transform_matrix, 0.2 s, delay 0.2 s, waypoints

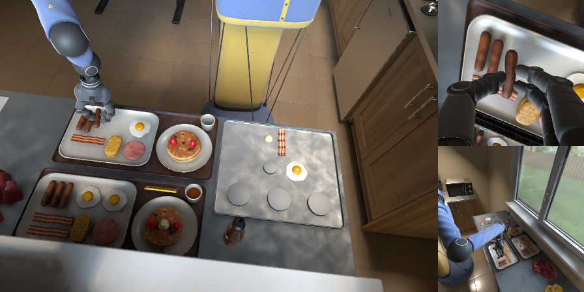R 499 -625 73, 2 -17 -99, -19 97 -17, 12, tips 0 -18 177, 15 16 178, -15 16 178. Base. Camera 1116 -227 938, -51 6 -86, -1 100 7
matrix: -0.982 -0.189 0.022 0.499 -0.190 0.967 -0.167 -0.625 0.010 -0.168 -0.986 0.073; gripper: 0.012; thumb: 0.000 -0.018 0.177; index: 0.015 0.016 0.178; middle: -0.015 0.016 0.178
base: 0.000 0.000 0.000

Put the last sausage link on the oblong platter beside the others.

matrix: -0.998 0.058 -0.023 0.494 0.062 0.976 -0.209 -0.630 0.011 -0.210 -0.978 0.063; gripper: 0.008; thumb: 0.000 -0.016 0.176; index: 0.015 0.014 0.178; middle: -0.015 0.014 0.177
base: 0.000 0.000 0.001
